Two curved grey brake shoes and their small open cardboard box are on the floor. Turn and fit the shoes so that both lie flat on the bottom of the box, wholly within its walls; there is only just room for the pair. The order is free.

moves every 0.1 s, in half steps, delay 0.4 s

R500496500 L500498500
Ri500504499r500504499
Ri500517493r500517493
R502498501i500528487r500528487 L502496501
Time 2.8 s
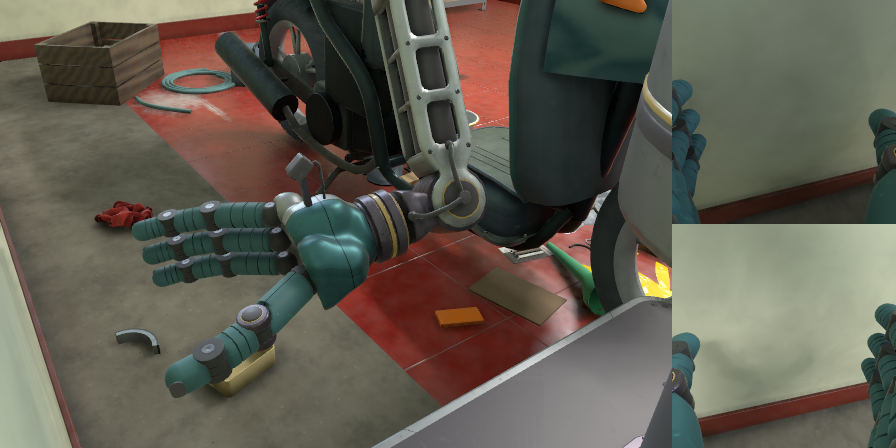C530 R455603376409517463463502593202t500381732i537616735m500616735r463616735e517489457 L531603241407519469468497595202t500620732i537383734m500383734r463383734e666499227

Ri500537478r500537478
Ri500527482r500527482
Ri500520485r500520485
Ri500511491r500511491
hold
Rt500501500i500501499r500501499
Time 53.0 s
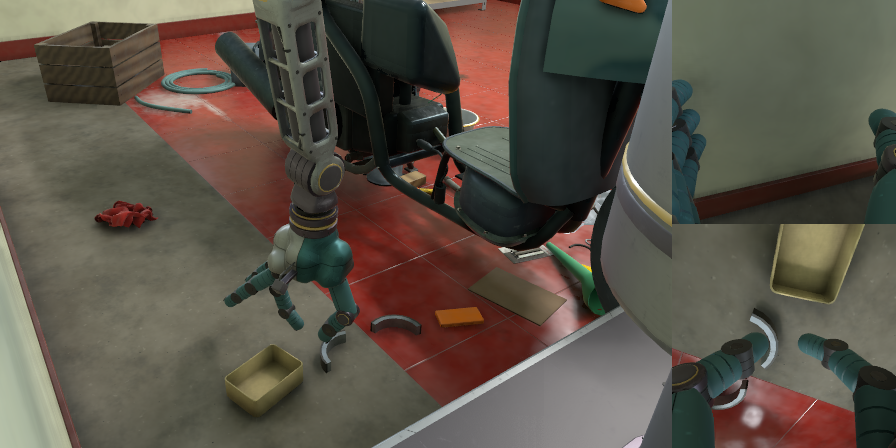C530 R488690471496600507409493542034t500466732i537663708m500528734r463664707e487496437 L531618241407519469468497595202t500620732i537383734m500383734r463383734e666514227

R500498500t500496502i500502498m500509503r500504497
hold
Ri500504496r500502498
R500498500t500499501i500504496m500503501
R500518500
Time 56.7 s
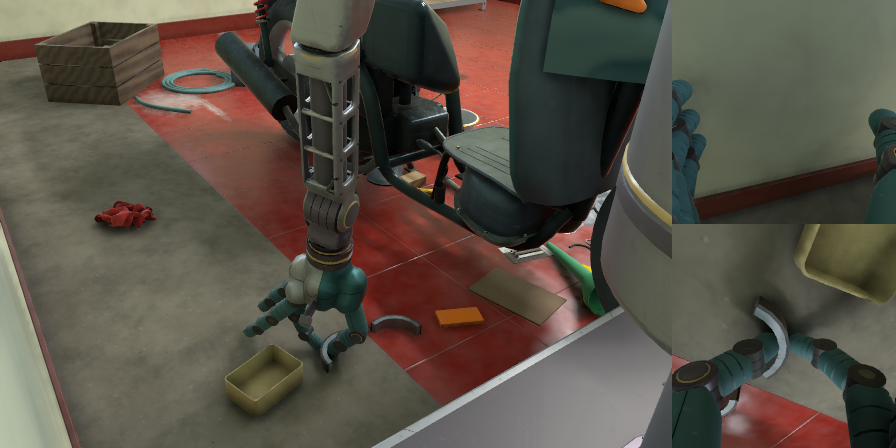C530 R493707476496599513406492533008t500480731i537649719m500516734r463654715e505514436 L531618241407519469468497595202t500620732i537383734m500383734r463383734e666514227

R498486499i500501499r500489506e489490503
R500476500r500489506e473478504
R501468498r500491504e460472495
R504464497r500492504e453472487
R497454496e441464478
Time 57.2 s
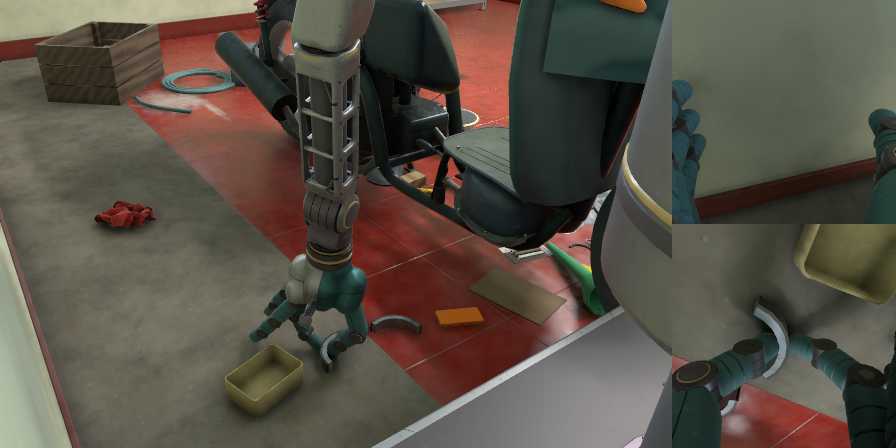C530 R493707476496599513406492533008t500480731i537639726m500516734r463640725e505513436 L531618241407519469468497595202t500620732i537383734m500383734r463383734e666514227

R493446492e435458473
R481442481499506506500e434460461
R471446469498514517500
R459452465497520523500
R452456462499520524500
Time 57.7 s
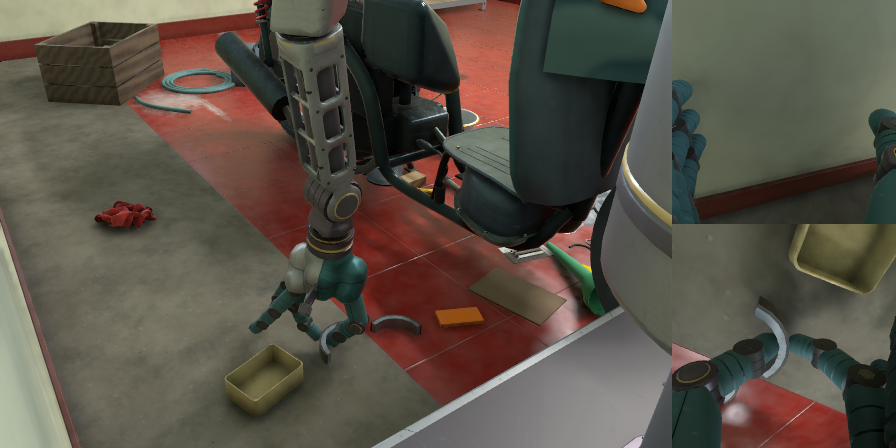C530 R492698476494599513406490533008t500480731i537636728m500516734r463625732e491505431 L531618241407519469468497595202t500620732i537383734m500383734r463383734e666514227

R447464459498520526500e474482480
R446474456497520528500e486492488
R448488457495520527500
R447500454495520527500
R447506454497520528500
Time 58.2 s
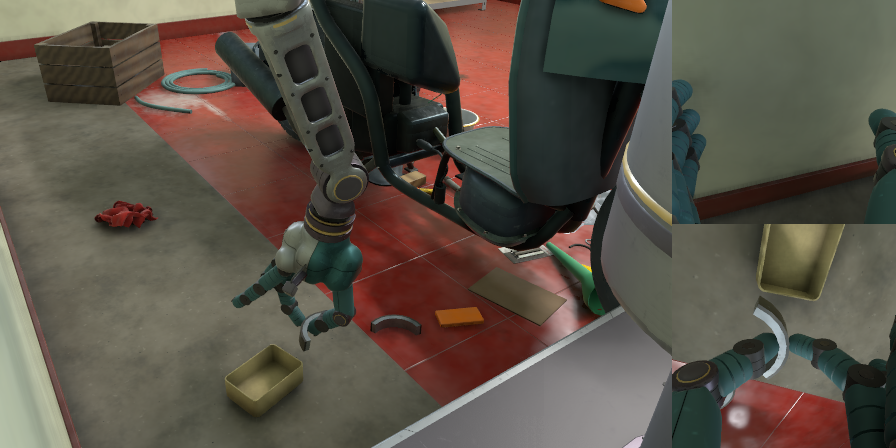C530 R481685468478597514415474545008t500480731i537636728m500516734r463625732e479497422 L531618241407519469468497595202t500620732i537383734m500383734r463383734e666514227

R450508454497520528500
R466504466498514521500
hold
hold
hold
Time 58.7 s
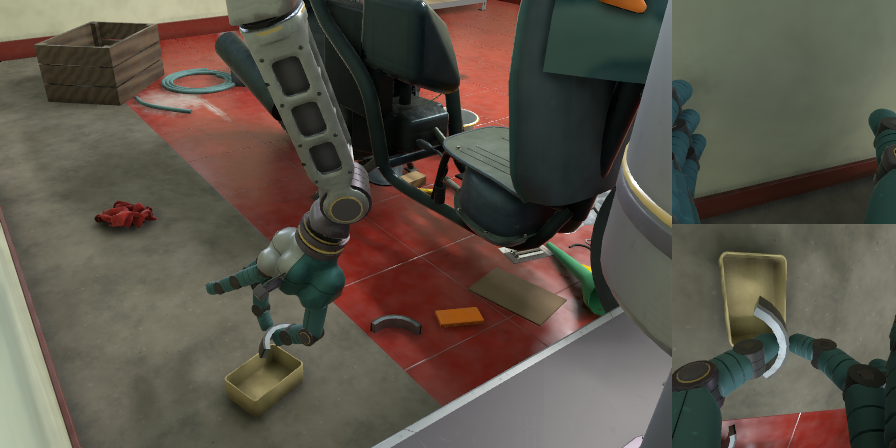C530 R467684458459589518433457560008t500480731i537636728m500516734r463625732e480501418 L531618241407519469468497595202t500620732i537383734m500383734r463383734e666514227

hold
hold
R499498497
R497498496
hold
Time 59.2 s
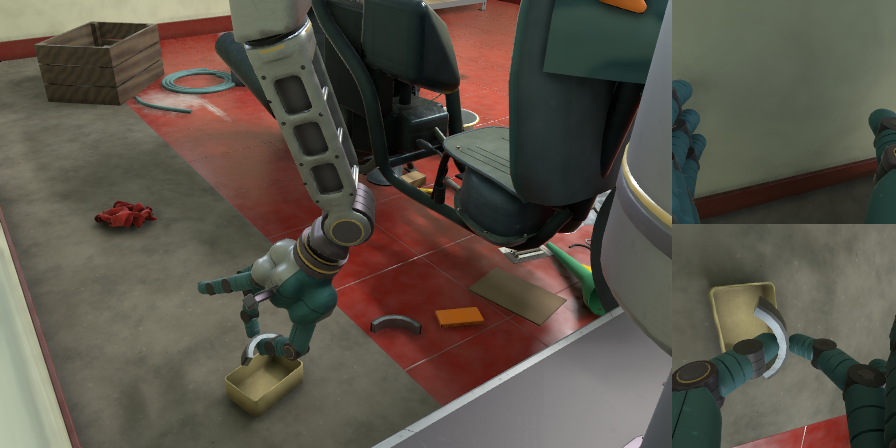C530 R463684455454587519439453563008t500480731i537636728m500516734r463625732e481502417 L531618241407519469468497595202t500620732i537383734m500383734r463383734e666514227

hold
hold
R499514497499502502500
R498532495499504502500
R501538494500504500500
R500530496
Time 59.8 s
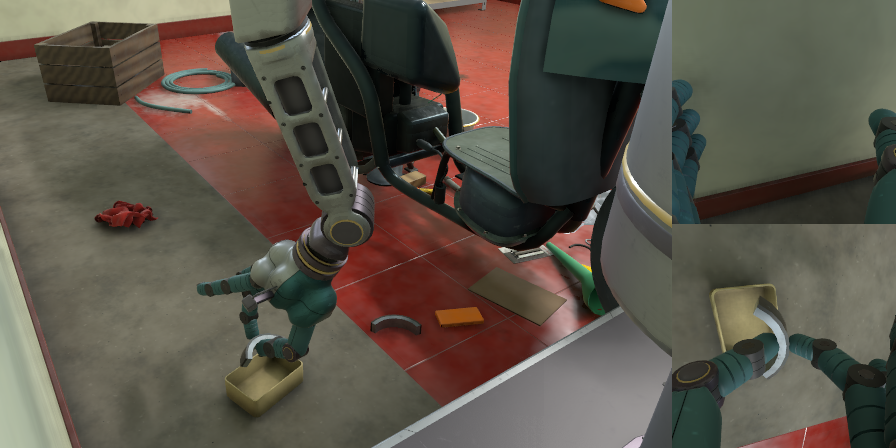C530 R463684454454587519439453564008t500480731i537636728m500516734r463625732e481503417 L531618241407519469468497595202t500620732i537383734m500383734r463383734e666514227

R501524498
R503520499
R503516499
R500516500
R500516500
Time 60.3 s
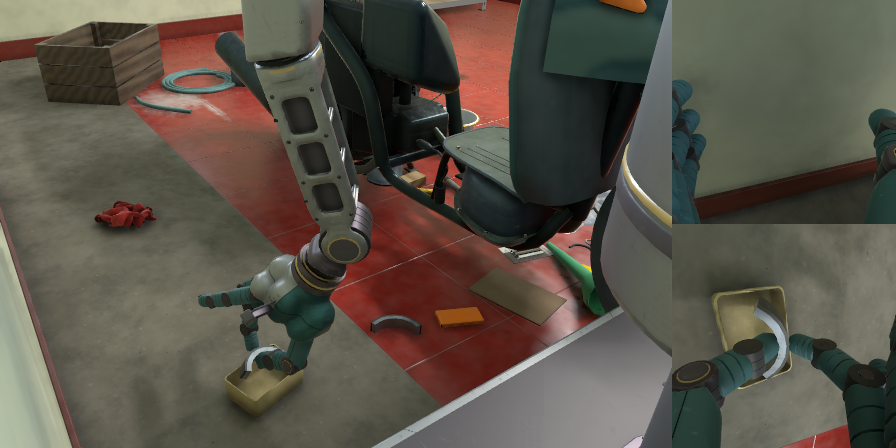C530 R463693453454587520440453565008t500480731i537636728m500516734r463625732e488510416 L531618241407519469468497595202t500620732i537383734m500383734r463383734e666514227

R503516499
R500506500
hold
hold
hold
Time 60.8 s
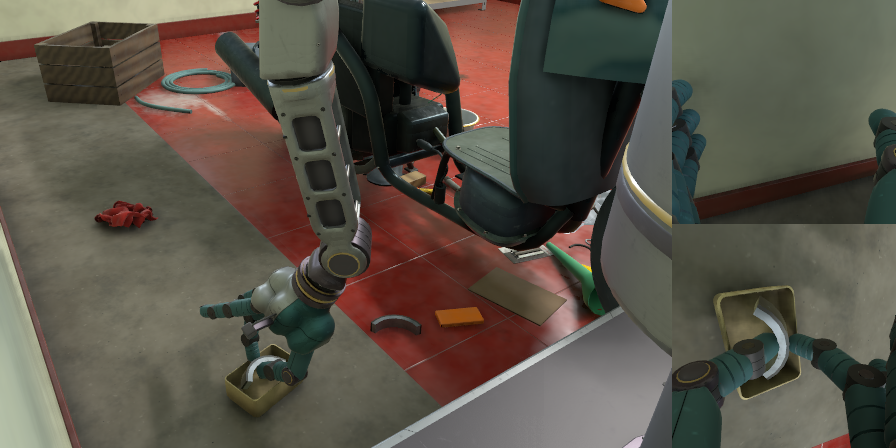C530 R463698453454587520440454565008t500480731i537636728m500516734r463625732e492514416 L531618241407519469468497595202t500620732i537383734m500383734r463383734e666514227

Rt500506498i500503498m500491497
R500496500t500500499i500501500m500499500
R500494500t500499500m500501500
R500494500t500498500m500502500
R500494500t500498500m500502500
R500494500t500497500m500503500r500503499
R500494500t500492500i500513491m500508500r500519490
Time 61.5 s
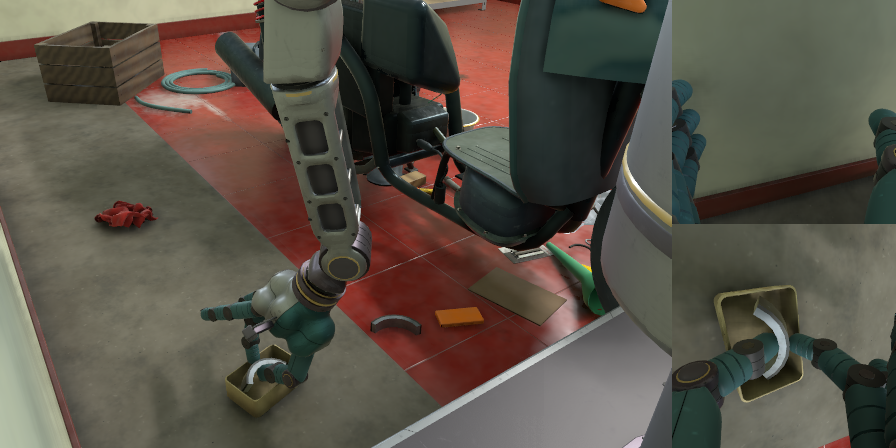C530 R463699453454587520440454565010t500479731i537636728m500517734r463625732e493515416 L531618241407519469468497595202t500620732i537383734m500383734r463383734e666514227

Rt500492500i500517488r500525486
Rt500491501i500521484m500507501r500522487
Rt500493501i500515488r500519486
Rt500494501i500511491m500501500r500515488
Rt500495501i500506495r500511490
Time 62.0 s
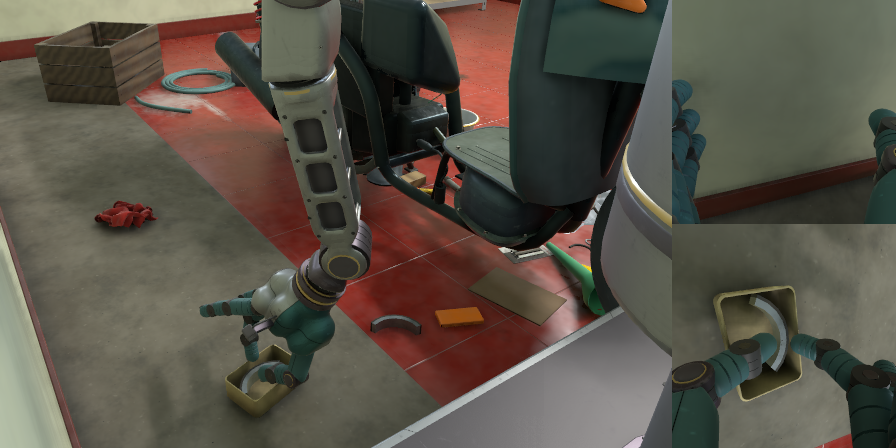C530 R463698453454587520440453565018t500475731i537643724m500522734r463635727e492515416 L531618241407519469468497595202t500620732i537383734m500383734r463383734e666514227

Ri500503497r500507494
hold
Rt500497501i500501499
R505488503t500495501m500502500e493496492
R512462506
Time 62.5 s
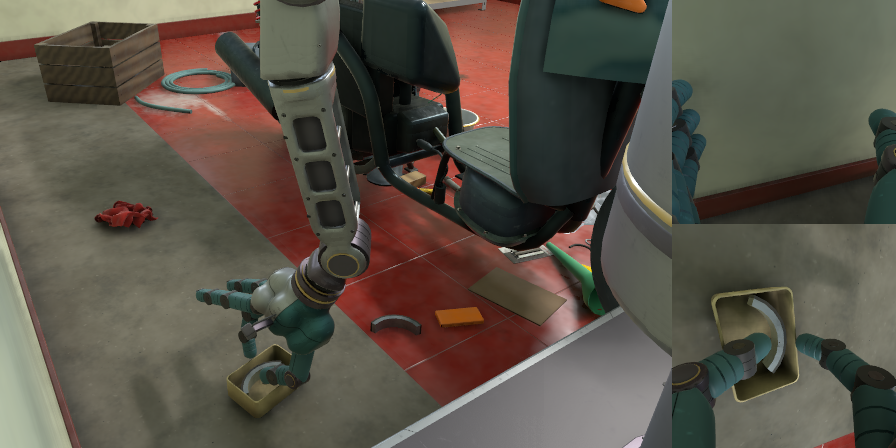C530 R463698453454587519440454565029t500469731i537663708m500527734r463662708e492514416 L531618241407519469468497595202t500620732i537383734m500383734r463383734e666514227

R523446516498508499500t500498500
R540456528495518493500t500502500
R558476539491526486500t500503500
R572488549490530486500t500503500
R574492552490532486500
